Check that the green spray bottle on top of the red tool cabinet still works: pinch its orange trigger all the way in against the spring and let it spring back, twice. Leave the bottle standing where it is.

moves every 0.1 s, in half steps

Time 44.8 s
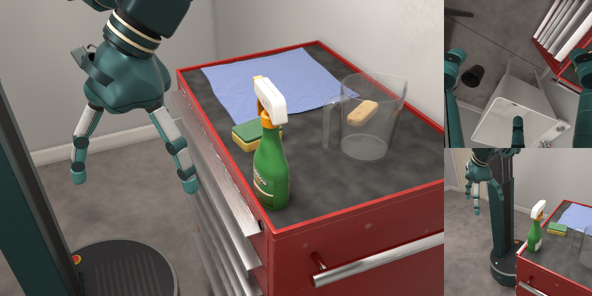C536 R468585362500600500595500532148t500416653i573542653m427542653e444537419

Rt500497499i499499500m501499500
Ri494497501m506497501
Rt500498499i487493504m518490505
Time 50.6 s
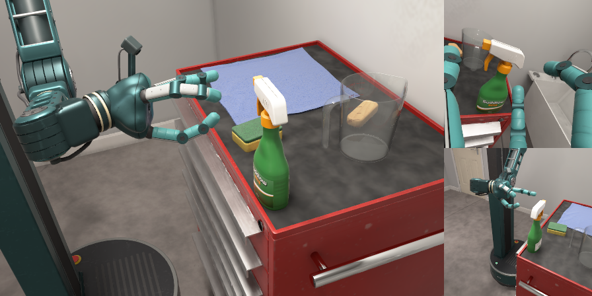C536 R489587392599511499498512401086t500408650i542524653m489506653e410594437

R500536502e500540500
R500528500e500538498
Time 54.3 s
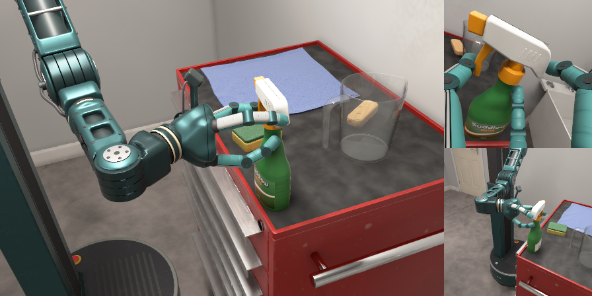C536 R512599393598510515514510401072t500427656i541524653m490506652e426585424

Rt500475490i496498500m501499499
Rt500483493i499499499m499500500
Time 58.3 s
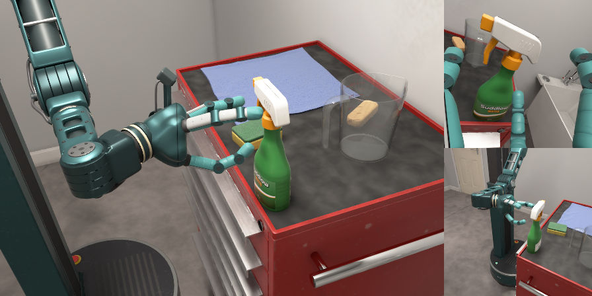C536 R500598391599511508507511401113t500413652i573542652m481511652e417595430

R420486514500526498500
R422486518500522498500
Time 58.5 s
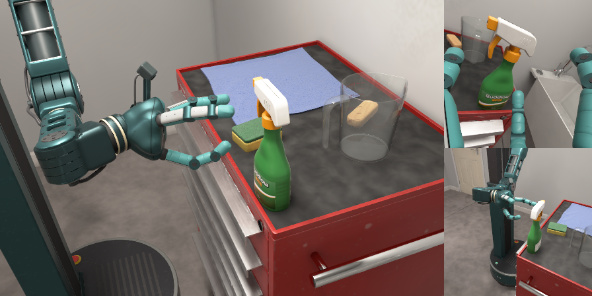C536 R491596392599511498497511401112t500413652i573542652m481511652e410602437

R436488518500516498500
R454492514500510498500
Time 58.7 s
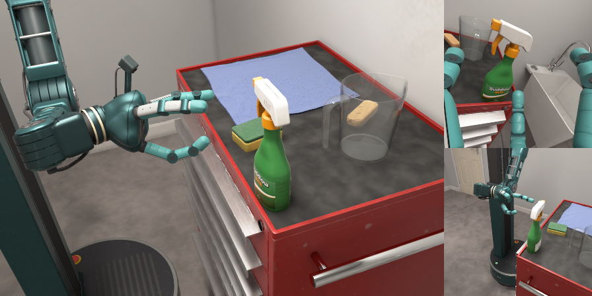C536 R483595394599511491490511401112t500413652i573542652m481511652e406607443

R477496506
R494498501
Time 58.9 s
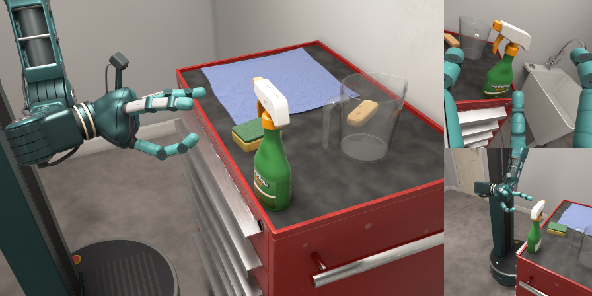C536 R480594395599511489488511401112t500413652i573542652m481511652e404608445

hold
hold
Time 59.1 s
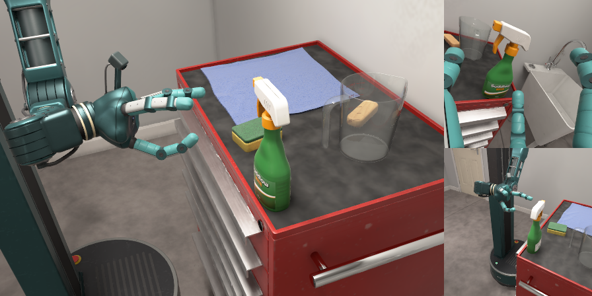C536 R480594395599510489488511401112t500413652i573542652m481511652e404608445

hold
hold
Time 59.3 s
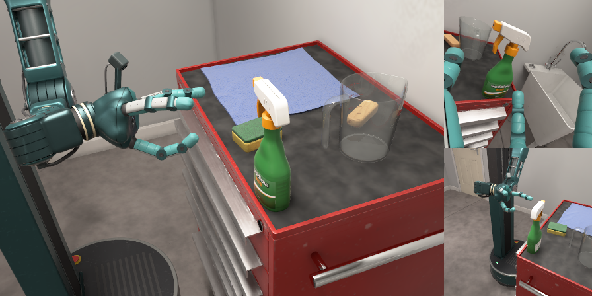C536 R480594395599510489488511401112t500413652i573542652m481511652e404608445

hold
hold
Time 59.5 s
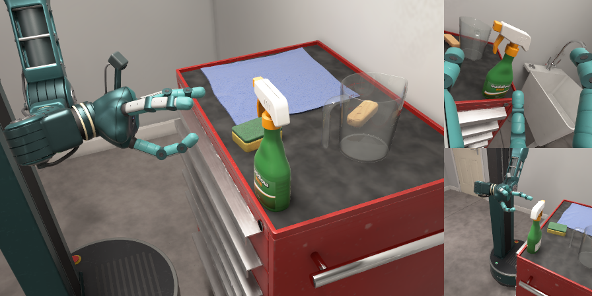C536 R480594395599510489488511401112t500413652i573542652m481511652e404608445

hold
hold
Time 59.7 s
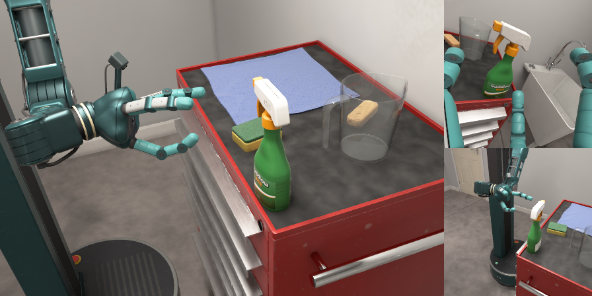C536 R480594395599510489488511401112t500413652i573542652m481511652e404608445

done
